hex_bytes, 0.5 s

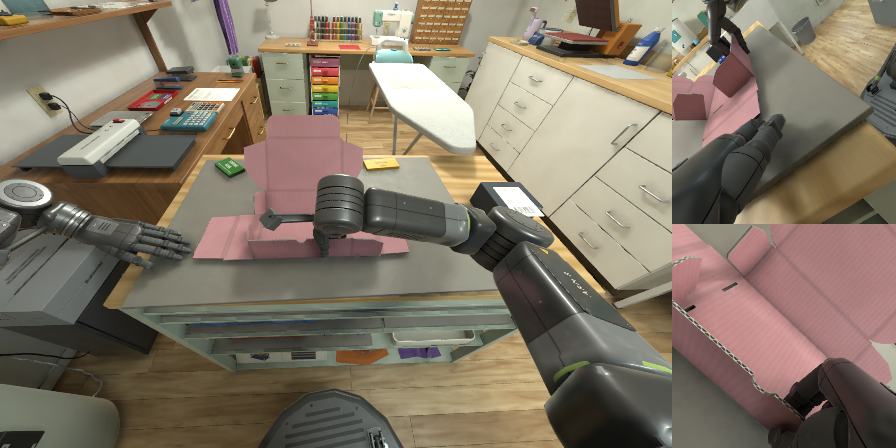R -16 429 301, 3 99 -16, -16 16 97, 0, tips 16 41 123, 20 53 125, 5 52 124, -13 50 121, -28 51 109. L -446 479 295, 10 99 1, -99 10 -6, 30, tips 55 -104 75, 27 -143 97, 5 -154 101, -18 -145 97, -40 -121 88. Base. Head -9 39. Camera 466, 2 74 67, 100 -3 0

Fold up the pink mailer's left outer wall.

8037EE77D89C8117F8FFF800800800800800800800800800800800800800800800804620832800800800B0C8008008008008008007FC806800800800800800800800800800800800800
